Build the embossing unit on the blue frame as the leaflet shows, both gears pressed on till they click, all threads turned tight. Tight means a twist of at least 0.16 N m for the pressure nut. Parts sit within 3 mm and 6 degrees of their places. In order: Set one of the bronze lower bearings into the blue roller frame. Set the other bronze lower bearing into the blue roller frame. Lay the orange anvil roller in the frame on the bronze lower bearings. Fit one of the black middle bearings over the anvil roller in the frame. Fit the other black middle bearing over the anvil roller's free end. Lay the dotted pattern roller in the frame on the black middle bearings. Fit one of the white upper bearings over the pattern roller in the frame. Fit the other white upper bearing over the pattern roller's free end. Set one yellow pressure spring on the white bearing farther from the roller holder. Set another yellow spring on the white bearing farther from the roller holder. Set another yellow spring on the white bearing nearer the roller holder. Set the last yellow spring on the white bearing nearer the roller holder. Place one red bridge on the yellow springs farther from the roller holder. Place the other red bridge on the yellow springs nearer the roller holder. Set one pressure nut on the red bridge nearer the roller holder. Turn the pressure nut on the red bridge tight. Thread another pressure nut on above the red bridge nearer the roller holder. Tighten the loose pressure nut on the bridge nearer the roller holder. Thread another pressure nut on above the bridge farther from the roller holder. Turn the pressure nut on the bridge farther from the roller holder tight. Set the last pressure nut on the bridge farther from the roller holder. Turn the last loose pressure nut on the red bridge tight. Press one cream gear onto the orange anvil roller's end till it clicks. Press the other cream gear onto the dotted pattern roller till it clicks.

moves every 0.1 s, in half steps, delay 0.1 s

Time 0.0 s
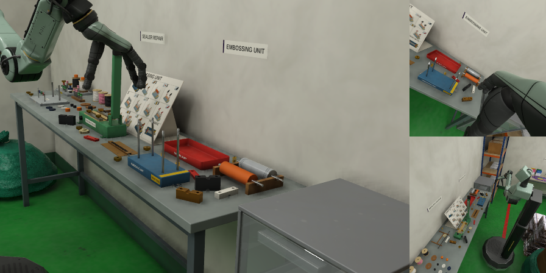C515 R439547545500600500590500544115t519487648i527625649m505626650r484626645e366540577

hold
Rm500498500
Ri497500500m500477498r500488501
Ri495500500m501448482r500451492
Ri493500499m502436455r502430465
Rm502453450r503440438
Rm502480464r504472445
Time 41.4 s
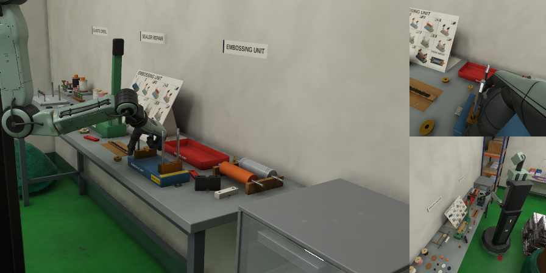C515 R450619630477591535583500556068t520498649i519616650m508554584r487548576e357586592

Ri500497500r500500502
Rm500500502
hold
hold
R506476491
R512452482
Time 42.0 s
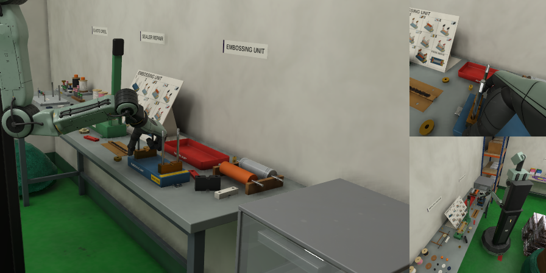C515 R450618629476591535583500556066t519498649i519613650m508553590r487548580e357586592

R518436475
R520430474
R518434475
R513448478
R509470488
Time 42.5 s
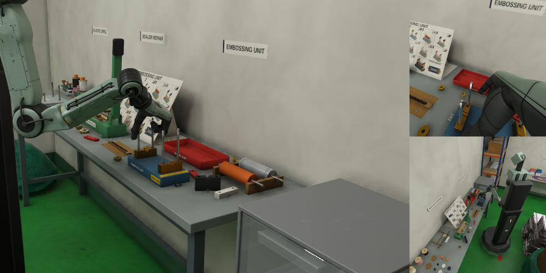C515 R455601623477591535583500556066t519498649i519613650m508553590r487548580e366585591

R503490497
hold
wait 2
Rt500499500i502502500m500500505
Rt500496500i505506500m499506526
Rt500492500i507508500m498533551
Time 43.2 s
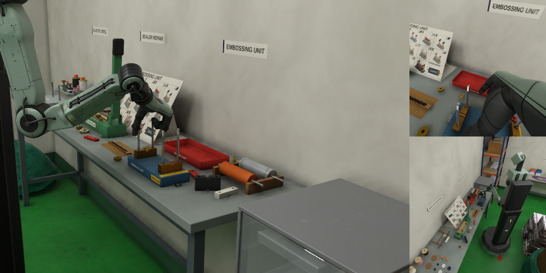C515 R455598622477591535583500556066t519498649i520613650m508552591r487548580e369585590

Rt500490499i507507500m499560551
Ri507506499m500563531
Rm503539508
Rm502519501
hold
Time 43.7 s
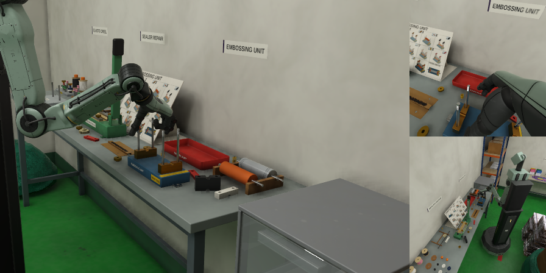C515 R455598622477591535583500556114t519487648i530622650m507618650r487548580e369585590

R504500501500500498500t501501500i500501499m500496500
R525498509501496494500t500505501i500497499m500489500
R550496517501492488500t500508501i500495499m500489500
R574492526498490481500t500510501i500492499m500490500
R585490533498490479500t500510500i500492499m500490500
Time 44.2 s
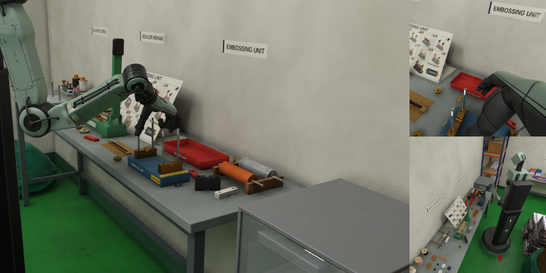C515 R461598624480592535581496558105t519492648i530617651m508615650r487548580e373584590

R588490529498490479500t500511500i500490500m500489500
R588494519496492479500t500511500i500490500m500489500
R586502498496500479500t500511500i501489500m500490500
R585512475498504481500t500511500i500490500m500495500
R581520456497508485500t500509500i500495500m500497500
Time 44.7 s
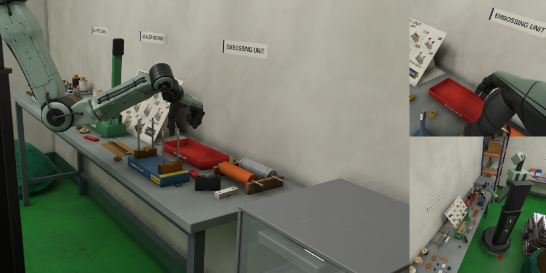C515 R486597629495595531574483565072t519509649i530601650m508598650r486548580e389579591

R579524445495510487500t500503500i500497500
R577524439493510486500t500499500i500499500
R573524436493510486500t500505500i500495500m500496500r500500499
R570524431493510486500t500501500i500499500m500499500r500500501
R566526428490510488500t500504500i500498500m500498500r500501500
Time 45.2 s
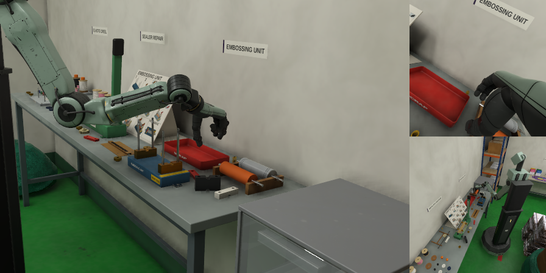C515 R508603615508596527576477560060t519516649i531595650m508595650r487548579e400574587

R563524426488512489500t500499500i500502500m500502500r500500501
R557524424488512489500
R547520434490508490500
R534516446491506492500
R519508469495506495500
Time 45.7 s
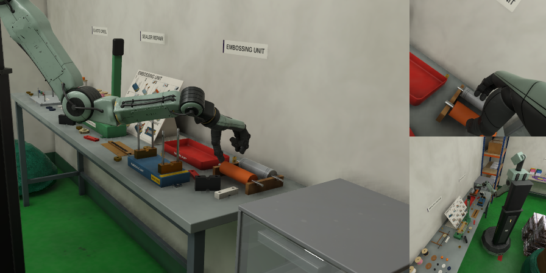C515 R525610595519597517579474556058t519517649i531595650m508595650r487548580e409569581

R504502489
hold
hold
R504516501
R505532503
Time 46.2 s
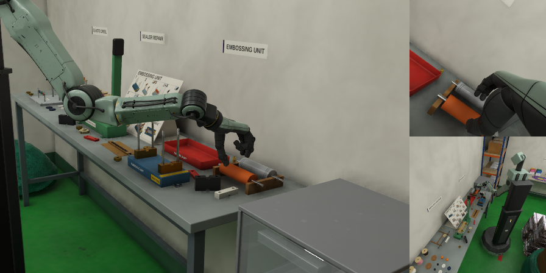C515 R527610591522596515580474554059t519517649i531595650m508595650r487548580e410568580

R507538504
R507536504
R507534506
R507534506
R505530505
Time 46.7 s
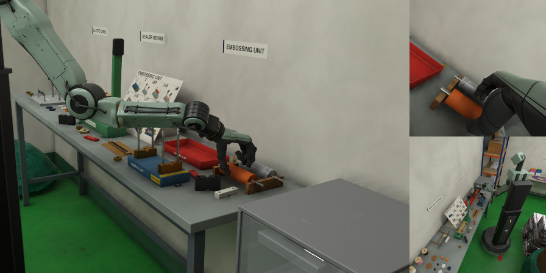C515 R529620592521597515580474554059t519517649i531595650m508595650r487548580e412567580

R503524503
R502512500
R502502500
hold
Rt500504500i500497500m500496500
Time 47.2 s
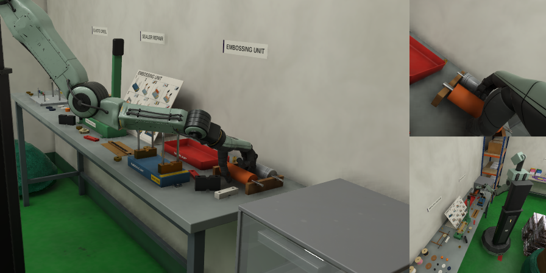C515 R531625593522597515580474554059t519517649i531595650m508595650r487548580e413566580

Rt500505500i500495500m500495500
Rt500505500i500495500m500495500
Rt500504500i500495500m500495500
Rt500504500i500495500m500495500
Rt500504500i500495500m500495500
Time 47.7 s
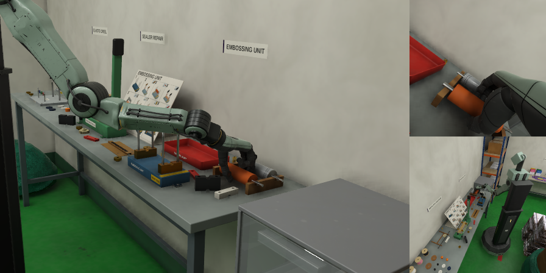C515 R531625593522597515580474554047t520523649i531589650m508589650r487548580e413566580

Rt500504500i500495500m500495500
Rt500504500i500495500m500495500
Rt500507499i500497499m500497499r500500499
Rt502522494i499490497m500490496r500500497
Rt503536488i498483495m500484493r500500496
Rt504539486i498481495m499482493
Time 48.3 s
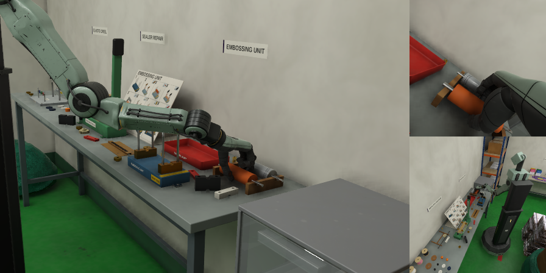C515 R531625593522597515580474554038t520527649i531584650m508584650r487548578e413566580

Rt504539487i498480495m499480493r500500496
hold
Rt504539486r500500497
Rm499481493r500501497
hold
R500486500r500501497
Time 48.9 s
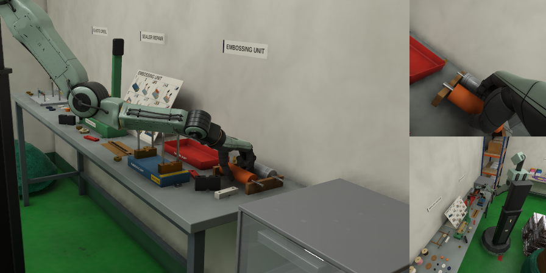C515 R531625593522597515580474554037t520528649i531583650m508584650r487549572e413566580

R500466502
R496440507500498500500r500501497
R488420516500496502500
R475414529499494504500
R462420543497492505500r500502499
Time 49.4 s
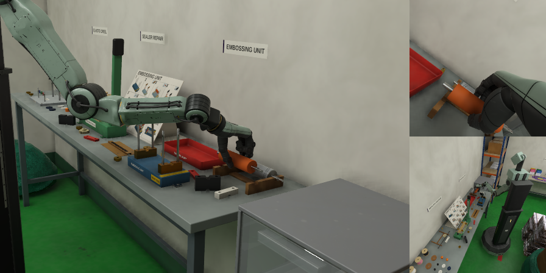C515 R529612596520597515579475556037t520528649i531583650m508583650r486550568e412567581

R450428551496490507500
R442430551496492507500
R435434547496494509500
R427434544496494509500
R425438537494496509500
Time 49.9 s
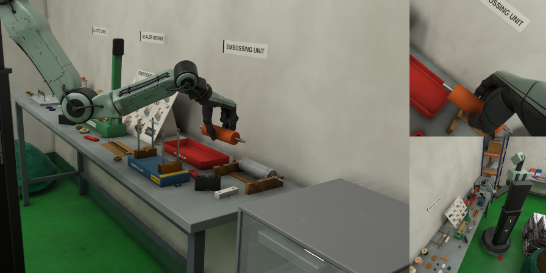C515 R513593609513598512576482562037t520528649i531583650m508583650r486552567e406571586

R421440534494500509500
R418442529494502509500
R413446524494502509500
R413454516494504509500
R412466510494506509500
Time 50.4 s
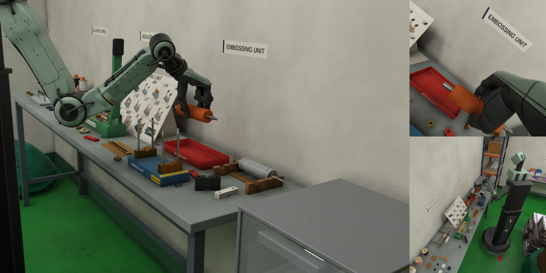C515 R490578616507600506578491562037t520528649i531583650m508584650r486552567e398576591

R413486498494506509500
R413512485494506507500
R423534479497506505500
R435550478497504505500
R455562482497502505500
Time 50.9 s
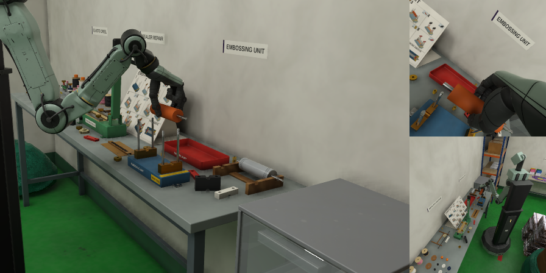C515 R468581614502600501582498557037t520528649i531583650m508584650r486552567e383582592

R475572491499502504500
R490578498
R498578500
R498572500
R498560498
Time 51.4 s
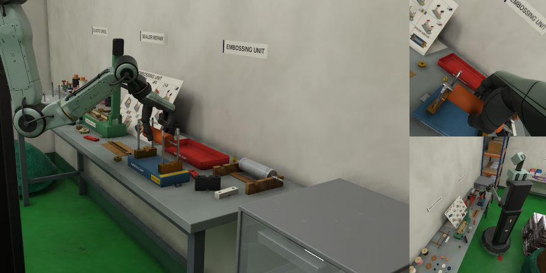C515 R463602612500600500583500556037t520528649i531583650m508584650r486552567e366585592

R498538498
R498514500
hold
hold
hold
hold
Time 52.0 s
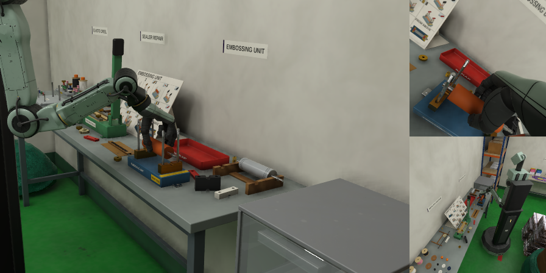C515 R462610612500600500583500556037t520528649i531583650m508584650r486552567e361586592

R500506500
R502516500
R500524500
R500526500
R498520500
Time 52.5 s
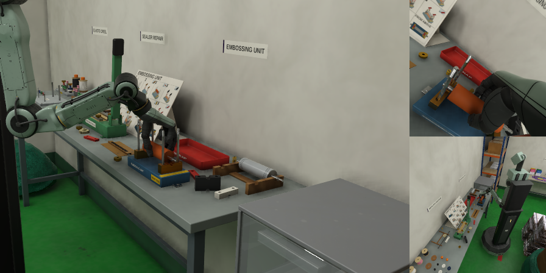C515 R463615612500600500583500556037t520528649i531583650m508584650r486552567e360586592

R498514500t503530491i498484496m500485495
R500508500t501510498i499495499m500495499
R500500500t500499500i500501500m499500500
Rm500501500
Ri500501500
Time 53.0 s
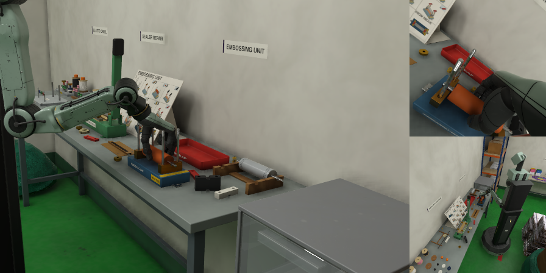C515 R463618612500600500583500556040t520525649i531585650m507585650r486552567e358586592

Rt500501500i500501500m500501500
Rt500498500i500503500m500503500
Rt500494500i500507500m500507500r500498503
Rt500491500i500509500m500510500r500497507
Rt500493500m500507500r500497508
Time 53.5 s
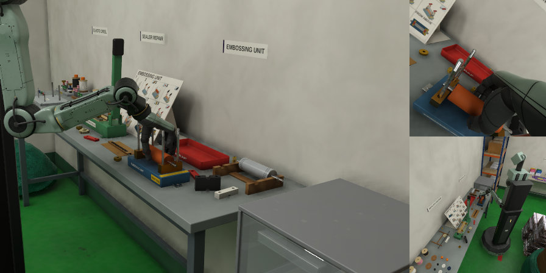C515 R463617612500600500583500556050t520521649i531590650m508590650r487551569e358586592

Rt500497500i500503500r500498508
hold
Rr500500503
Rr500500502
Rt500501500
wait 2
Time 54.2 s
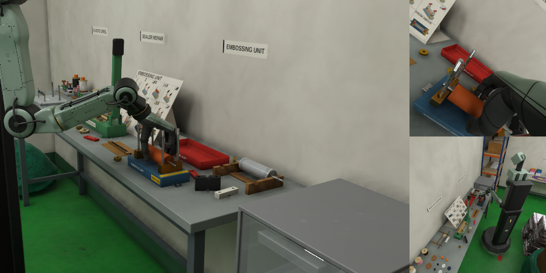C515 R463618612500600500583500556059t520517649i531595650m508595650r487548580e358586592

R500474500
R502446500
R502426500
R500414500
R500408500
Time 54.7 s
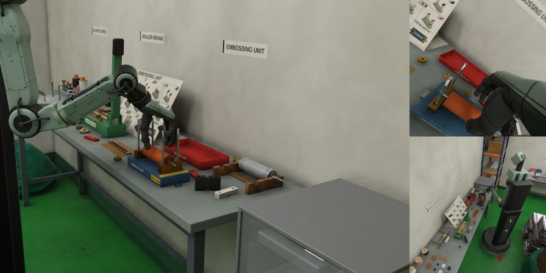C515 R463605612501600500583499556059t520517649i531595650m508595650r487548580e362586592

R500410500
R500422500
R500440500
R500466500
R500488500
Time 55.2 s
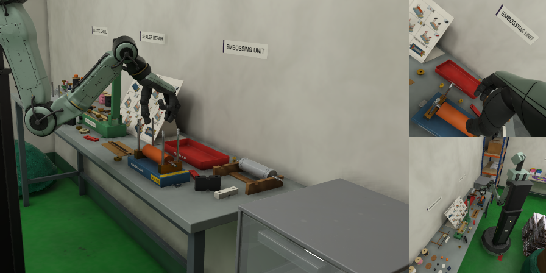C515 R463584612501600500583499556059t520517649i531595650m508595650r487548580e375584592

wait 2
Rt500499500i500502500m500499499
Rt500493501i498509501m499487494
Rt500482501i494520501m499469477
Rt500475499i493524499m499462455
Rt500477497i493519497m501472451
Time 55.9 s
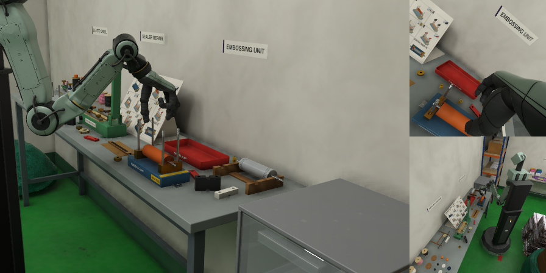C515 R463584612500600500583500556064t519510650i529605651m507580642r487548580e376583591

Rt500486498i494511497m501488465
hold
Rm500500494
hold
hold
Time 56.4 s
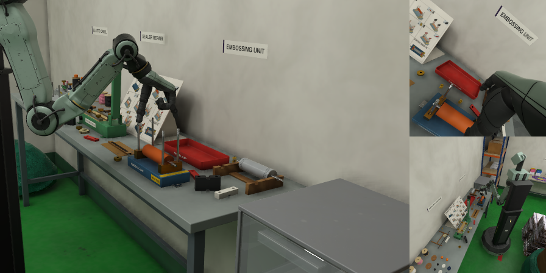C515 R463584612500600500583500556083t519487647i520626648m508552590r487548580e376583591

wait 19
R485498521500490498500t500507501i500492502
R470496547500478498500t500511501i500489502
R458494565500470498500t500513501i500487501
R450494573501466496500t500511500i500489500
R445496574501464496500t500511500i500490500
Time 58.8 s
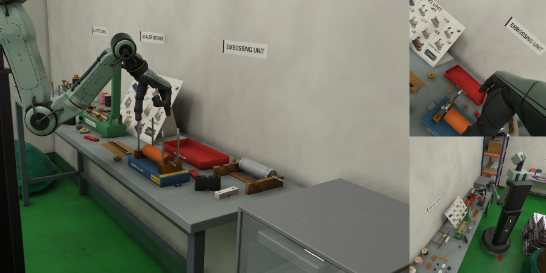C515 R457583620501600500574499568067t520498649i520614650m508553589r487548580e374584593

R445498574500462498500t500511500i500490500
R451506575500462498500t500506500i500495500
R459514579500464498500t500504500i500496500
R460518583500462500500t500503500i500496500
R459522585498462500500t500503500i500495500
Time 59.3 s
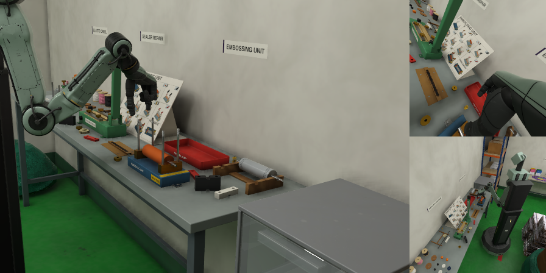C515 R443584642505600501546497589048t520511649i520602650m508553589r487548580e369585596

R456524583498462498500t501516499i501483499m500500497r500501497
R450522581500462498500t500498500i500503500m500500501r500501500
R446522579500464498500t499491500i499511500m500500501r500500501
R443524576500464498500t499483500i499518500
R437524574500462498500t500486500i500514500
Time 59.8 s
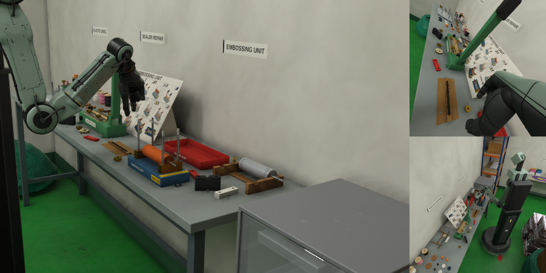C515 R430590664507600500512499599043t520514649i520599650m508552589r487549579e368585600

R434524572500462498500t500491500i500509500
R430524569500462498500
R427524564500462498500t500498500
R423524561502462498500
R420522560502464498500
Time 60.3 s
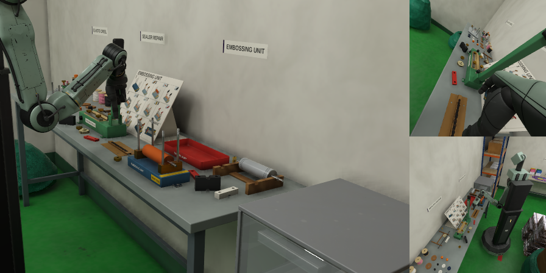C515 R411597683509600501475501597065t519499649i519613650m508553590r487548580e366585604

R420522560503464497500
R421522563505464497500
R428518570507464497500
R434514578509466498500
R437510585511468496500
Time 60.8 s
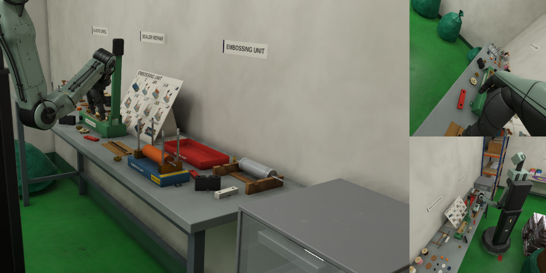C515 R390603701512599507444501583065t519499649i519613650m508553590r487548580e364584610

R437508585511470496500
R433506584511470496500
R429504581513472497500
R424502578513472497500
R421502573513472497500
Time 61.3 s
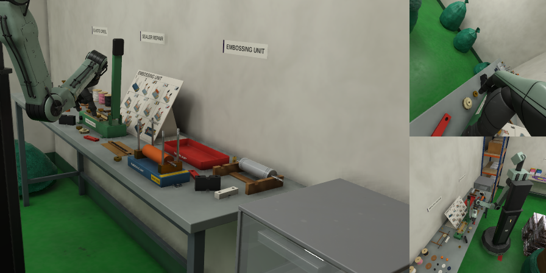C515 R371605724512597519422497563065t519499649i519613650m508553590r487548580e364581623

R417502570513474497500
R420502569511476496500
R431508573509478498500
R444514580504480499500
R460518579498484500500
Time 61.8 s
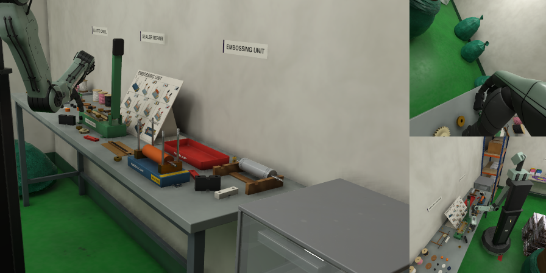C515 R349606744510595530409496542065t519499649i519613650m508553590r487548580e360575637

R471520576496488501500
R475518568496490501500
R476514562496492499500
R476510556494492499500
R476506546494492499500
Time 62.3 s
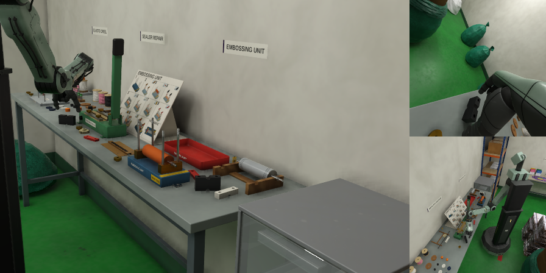C515 R340612764507596527405498531065t519499649i519613650m508553590r487548580e359561659

R478504536496492499500
R485502521
hold
hold
R502498498500500500500
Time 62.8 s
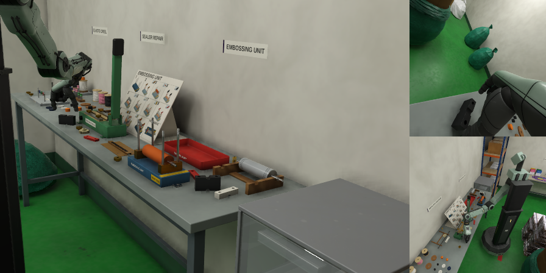C515 R335613772506597523403500525065t519499649i519613650m508553590r487548580e357550670

hold
R502502502
R501514504
R503526507
R505534507500502500500
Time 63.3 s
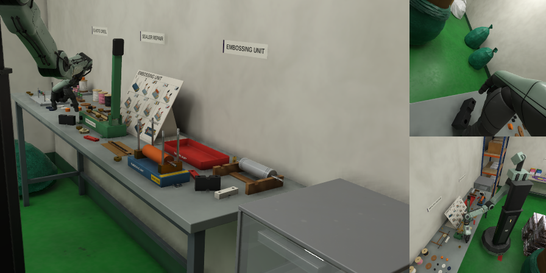C515 R335614772506597523403500525065t519499649i519613650m508553590r487548580e358549671

R504536509
R502530509
R501524506
R502514502
R500504500
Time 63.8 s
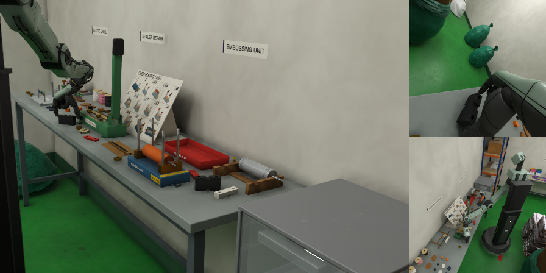C515 R336623774506597523403500526065t519499649i519613650m508553590r487548580e358543675

hold
Rt500501500
Rt500505500i500496500
R500500500
Rt500505500i500496500
Rt500504500i500496500
Rt500504500i500496500
Rt500504500i500496500
Rt500504500i500496500
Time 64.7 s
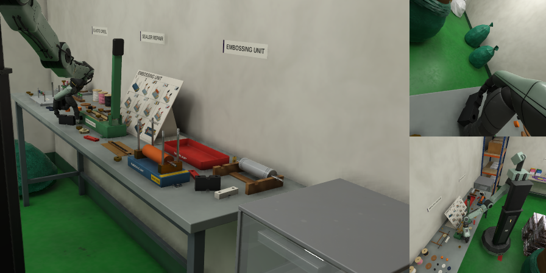C515 R336624774506597523403500526054t519506649i519606650m508553590r487548580e358542676

Rt500504500i500496500
Rt500501500i500500499
Rt501513500i501487500m500500498r500500498
Rt502529497i503471498m500500496r500500496
Rt503542493i504459494
Rm500500496r500500496
Rt502543492i504458492m501500496r500500497
Rr500500497
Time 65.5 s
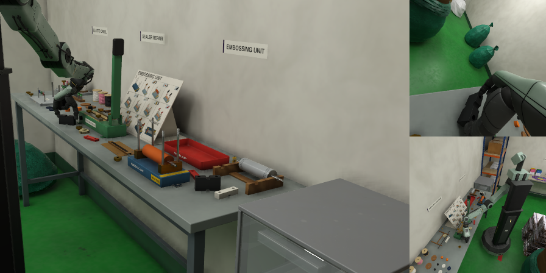C515 R336624774506597523403500526048t520511649i520603650m508553585r487549575e358542676

Rt503543491m500500496r500501497
R500496500
R500480500m500500496r500501497
R500460500
R509448494500502500500m500500497r500501497
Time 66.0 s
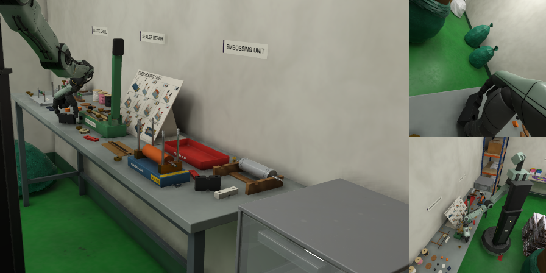C515 R336621775506597523403500526048t519511649i519603650m508553579r487550571e358543675

R518448483500504500500
R527458471502508500500m500501498r500501498
R537474459502512500500
R543486450500512498500
R540486445500514498500
